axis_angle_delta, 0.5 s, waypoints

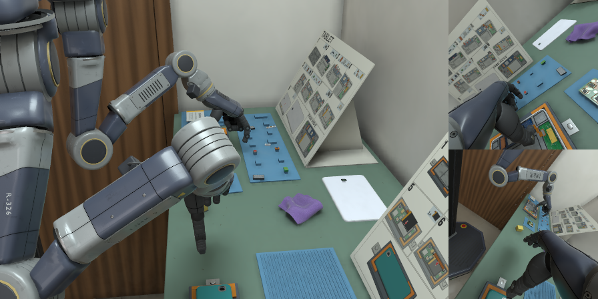R 319 -186 114, 0 9 -100, 3 100 9, 96, tips 15 -12 123, 21 106 124, 4 106 125, -13 107 122, -28 104 102. L 403 272 51, 1 0 -100, -100 1 -1, 43, tips 15 -8 119, 15 -89 124, 6 -43 74, -10 -40 66, -21 -39 60. Base. Camera 324 -816 559, 5 90 -44, 100 -7 -3

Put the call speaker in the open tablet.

right position: 0.0 0.0 0.0; thumb: 0.0 0.0 0.0; index: 0.0 0.0 0.0; middle: 0.0 0.0 0.0; ring: 0.0 0.0 0.0
left position: 7.5 3.6 -1.3; rotation: -0.04 -0.09 -0.99 6.7; gripper: 1.3; thumb: 0.2 -2.0 -1.2; index: 0.2 2.2 -1.6; middle: 0.0 0.0 0.0; ring: 0.0 0.0 0.0; little: 0.0 0.0 0.0
base: 0.0 0.0 0.0
